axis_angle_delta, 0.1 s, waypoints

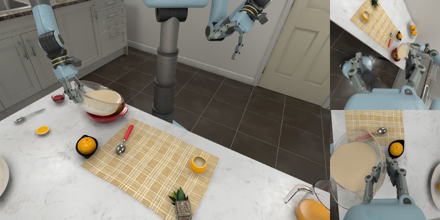R 336 -463 941, 47 29 -84, 68 -72 13, 7. L 393 88 1147, 30 -64 -71, -19 -77 61, 104. Camera 1028 -346 1454, -72 25 -65, 27 96 7

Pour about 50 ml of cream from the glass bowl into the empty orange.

right position: -0.1 0.1 0.4; rotation: 0.78 0.63 -0.01 1.8; gripper: 0.0
left position: 0.0 0.1 0.0
